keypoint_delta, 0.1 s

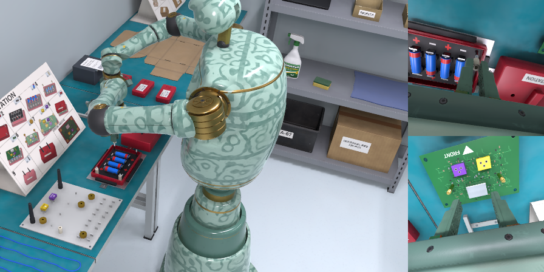R -266 1162 1671, -1 100 0, -30 0 -95, 48. L -223 1156 1445, 0 100 -1, 30 1 95, 11. Base. Camera 1226, 6 61 79, 100 -10 0

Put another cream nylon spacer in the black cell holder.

R500500500 L498504500497501491504501511 B500500500
